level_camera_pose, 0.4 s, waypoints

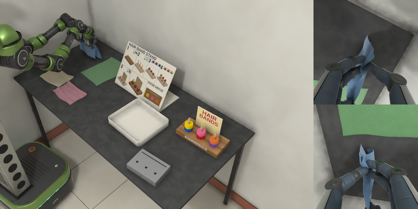R -463 1313 2004, 11 98 14, -64 17 -75, 0, tips 0 -4 142, 12 9 145, -12 7 145. L -558 1312 2089, 8 99 15, 47 -17 87, 0, tips 0 4 142, 12 -9 145, -12 -8 145. Base. Camera 2214, 0 69 73, 100 0 0
R384828751511598514436517425000t500500500i500500500m500500500 L361828772508599515547483587000t500500500i500500500m500500500 B500500500

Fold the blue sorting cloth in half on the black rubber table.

R377834743515597518437523426000t500512494i500488495m500488495 L353833764511597520546477586000t500488494i500513494m500512495
